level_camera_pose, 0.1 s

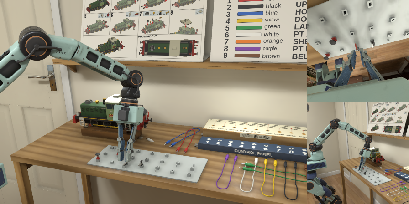R -132 526 1017, -14 93 -33, 93 0 -38, 17. Base. Camera 1376, -2 31 95, 100 5 0
R467632504486593467593500462017 B500500500

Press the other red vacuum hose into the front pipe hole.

R467634504486593467593500462017
